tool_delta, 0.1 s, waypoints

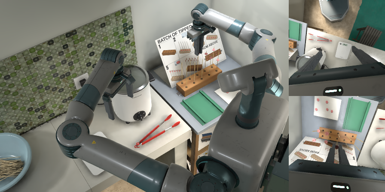R 198 1292 1494, 1 100 1, -82 1 -58, 14. L -182 1107 971, 0 100 0, -53 0 -85, 128. Base. Camera 1518, -6 74 68, 100 8 0

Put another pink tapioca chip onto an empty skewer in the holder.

R500500504499499500496 L500500500500500500500 B500500500
